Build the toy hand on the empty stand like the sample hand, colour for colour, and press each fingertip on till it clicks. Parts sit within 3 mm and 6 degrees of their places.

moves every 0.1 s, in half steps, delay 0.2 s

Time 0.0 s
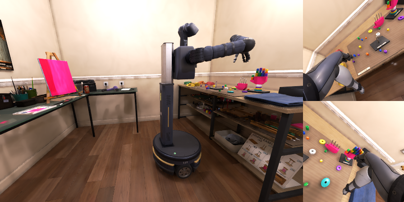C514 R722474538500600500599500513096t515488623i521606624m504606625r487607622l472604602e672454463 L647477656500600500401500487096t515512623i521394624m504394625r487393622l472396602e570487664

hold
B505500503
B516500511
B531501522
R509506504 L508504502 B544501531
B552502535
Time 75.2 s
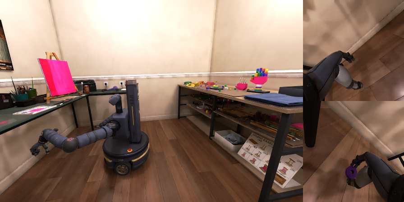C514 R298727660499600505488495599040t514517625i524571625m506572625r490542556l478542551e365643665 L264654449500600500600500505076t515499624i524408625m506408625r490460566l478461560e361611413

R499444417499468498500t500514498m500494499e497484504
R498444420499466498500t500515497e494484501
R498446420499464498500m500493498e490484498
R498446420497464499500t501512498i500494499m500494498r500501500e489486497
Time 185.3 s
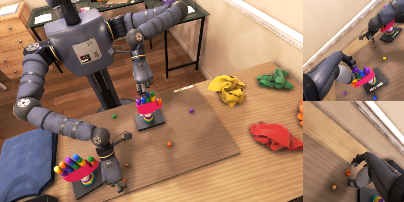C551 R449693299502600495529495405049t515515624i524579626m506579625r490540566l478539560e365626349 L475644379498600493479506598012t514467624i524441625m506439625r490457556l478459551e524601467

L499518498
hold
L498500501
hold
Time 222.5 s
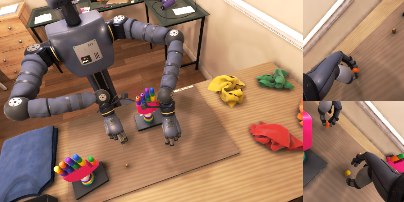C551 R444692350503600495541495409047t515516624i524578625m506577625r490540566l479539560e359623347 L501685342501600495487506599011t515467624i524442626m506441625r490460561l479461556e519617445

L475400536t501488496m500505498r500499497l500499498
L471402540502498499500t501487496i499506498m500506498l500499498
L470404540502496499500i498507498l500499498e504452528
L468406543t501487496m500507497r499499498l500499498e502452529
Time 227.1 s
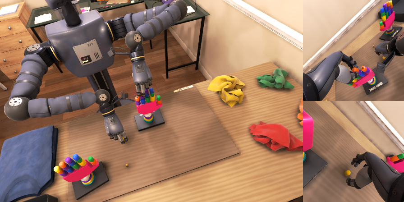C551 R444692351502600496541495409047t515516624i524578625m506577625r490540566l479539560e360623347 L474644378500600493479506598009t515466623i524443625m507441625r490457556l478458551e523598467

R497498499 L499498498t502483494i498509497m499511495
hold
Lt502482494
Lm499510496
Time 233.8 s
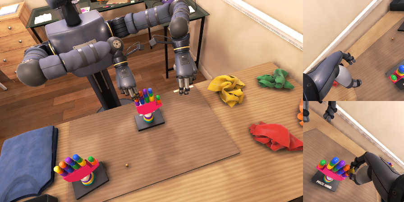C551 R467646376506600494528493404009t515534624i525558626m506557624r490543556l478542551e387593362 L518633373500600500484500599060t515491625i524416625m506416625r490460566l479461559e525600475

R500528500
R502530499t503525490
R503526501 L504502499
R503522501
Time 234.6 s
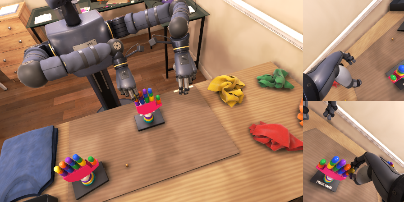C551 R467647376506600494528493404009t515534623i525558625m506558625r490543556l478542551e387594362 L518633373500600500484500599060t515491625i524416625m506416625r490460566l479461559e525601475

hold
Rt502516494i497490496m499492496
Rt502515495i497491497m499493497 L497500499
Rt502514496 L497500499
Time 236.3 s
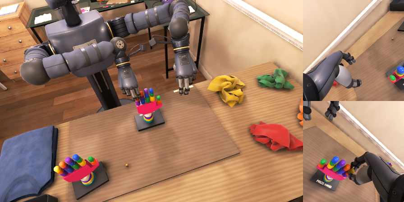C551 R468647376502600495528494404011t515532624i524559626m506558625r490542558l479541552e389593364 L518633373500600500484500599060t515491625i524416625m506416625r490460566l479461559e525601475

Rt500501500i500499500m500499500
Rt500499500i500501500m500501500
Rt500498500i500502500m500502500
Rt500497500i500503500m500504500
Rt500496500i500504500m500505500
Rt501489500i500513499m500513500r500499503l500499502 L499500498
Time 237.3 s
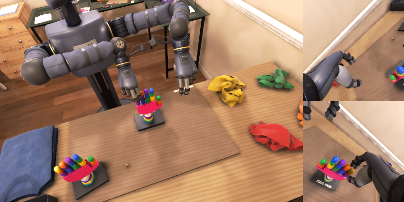C551 R468647376502600495528494404044t515517624i524576626m506576625r490541562l478539555e389593364 L518633373500600500484500599060t515491625i524416625m506416625r490460566l479461559e525601475

Rr500500502
Rl500500501
Rr500499501
Rr500499501l500501501
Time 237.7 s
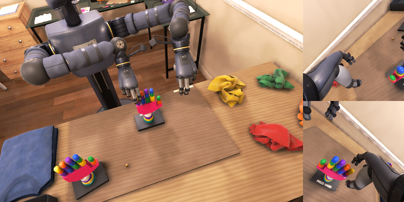C551 R468647376502600495528494404060t515509624i524585625m506584625r490541565l479538558e389593364 L518633373500600500484500599060t515491625i524416625m506416625r490460566l479461559e525601475

hold
R500496500r500500501l500501501
R498478501
R494458496501500502500
R482446479501496502500
R465446461503492501500
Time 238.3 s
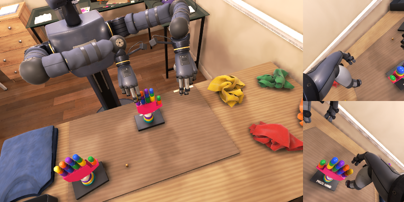C551 R468642376501600495528495404060t515509624i524585625m506584625r490541566l479539559e388591364 L518633373500600500484500599060t515491625i524416625m506416625r490460566l479461559e525601475

R450460441504488501500e426486469
R440480430505486502500
R434498428505488502500
R438508431505490502500
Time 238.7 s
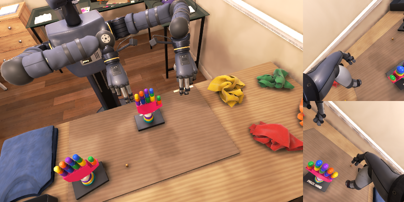C551 R458633364501600497536497407060t515509624i524584625m506584625r490541566l479539559e373588357 L518633373500600500484500599060t515491625i524416625m506416625r490460566l479461559e525601475

R451510445503492501500
R468508462501494502500 L501500502
R485504482
R496502495500500500500
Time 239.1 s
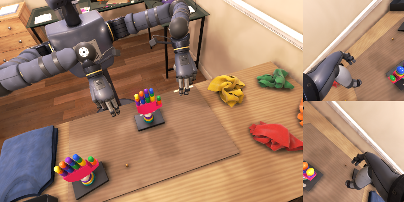C551 R447635351499600500542500409060t515509624i524584625m506584625r490541566l479539559e359593352 L518633373500600500484500599060t515491625i524416625m506416625r490460566l479461559e525601475

hold
hold
L497500499
hold
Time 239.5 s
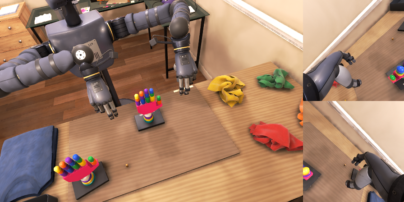C551 R446635351499600500542500409060t515509624i524584625m506584625r490541566l479539559e358593352 L518633373500600500484500599060t515491625i524416625m506416625r490460566l479461559e525601475

hold
hold
hold
hold
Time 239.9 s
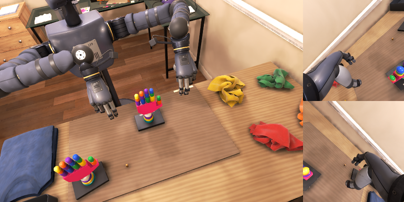C551 R446635351499600500542500409060t515509624i524584625m506584625r490541566l479539559e358593352 L518633373500600500484500599060t515491625i524416625m506416625r490460566l479461559e525601475

hold
hold
hold
hold
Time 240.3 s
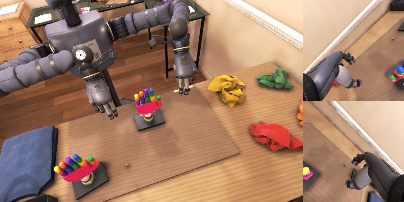C551 R446635351499600500542500409060t515509624i524584625m506584625r490541566l479539559e358593352 L518633373500600500484500599060t515491625i524416625m506416625r490460566l479461559e525601475

hold
hold
hold
hold
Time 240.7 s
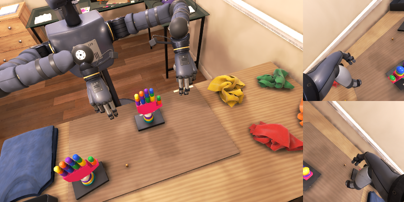C551 R446635351499600500542500409060t515509624i524584625m506584625r490541566l479539559e358593352 L518633373500600500484500599060t515491625i524416625m506416625r490460566l479461559e525601475

done
